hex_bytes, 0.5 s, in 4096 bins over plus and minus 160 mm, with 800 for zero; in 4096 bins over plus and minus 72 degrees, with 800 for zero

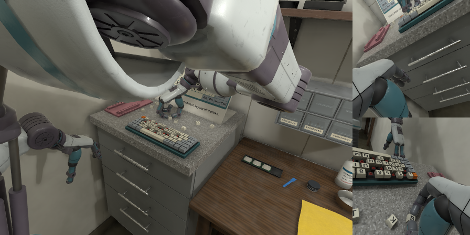R -4 461 868, 0 100 0, -99 0 -16, 3, tips 24 40 133, 27 72 135, 9 54 90. L -314 550 603, -1 100 2, -36 2 -93, 119, tips 22 14 152, 30 -130 154, 6 -130 154. Base. Camera 1332, 3 47 88, 100 -7 0

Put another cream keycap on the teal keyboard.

8AA8415C380B80A93FFDE800800800800800800800800800800800800800800800000800800800800800800800800800800800800
